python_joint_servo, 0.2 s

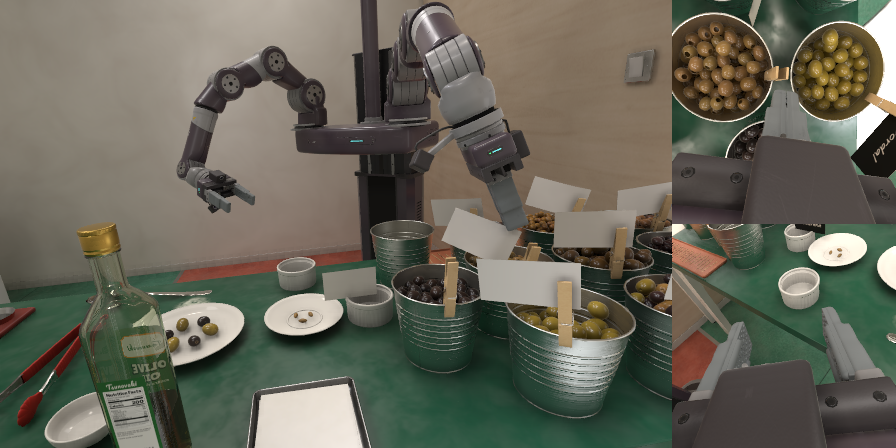R joints 17 51 48 57 -112 -78 24, 466 -100 168, 2 94 -34, 100 -3 -1, 68. L joints 33 72 -1 45 155 -62 -82, 511 579 215, -14 36 -92, 87 49 5, 0. Torso joints 765. Camera 1052 690 376, -75 -60 -29, -61 79 -7
right.servo_j([0.296, 0.895, 0.833, 0.993, -1.957, -1.361, 0.424])
right.gripper.move(0.068)
left.servo_j([0.573, 1.256, -0.026, 0.783, 2.702, -1.091, -1.424])
left.gripper.move(0.000)
torso.move(0.765)

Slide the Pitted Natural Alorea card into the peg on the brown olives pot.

left.servo_j([0.570, 1.249, -0.025, 0.787, 2.703, -1.094, -1.422])
left.gripper.move(0.001)
